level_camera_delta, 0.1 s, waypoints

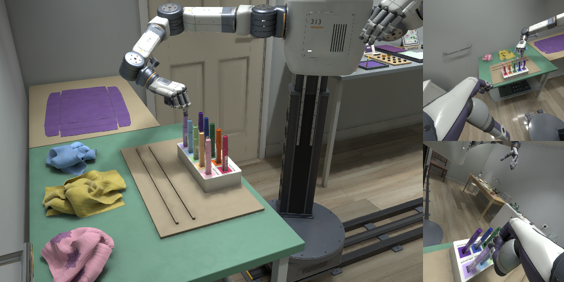R -90 475 1152, 35 94 -4, 87 -34 -36, 0, tips 21 44 80, 17 48 125, 6 43 74, -10 40 66, -22 39 59. L 460 203 1065, -14 94 32, 85 -6 53, 96, tips 15 12 123, 21 -106 124, 4 -106 125, -13 -107 122, -28 -104 102. Base. Camera 1456, 0 45 89, 100 0 0

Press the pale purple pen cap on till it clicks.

R496513503499499501500t501501501i500498499m500500500r500500501l500500501 L499500501499500500500 B500500500
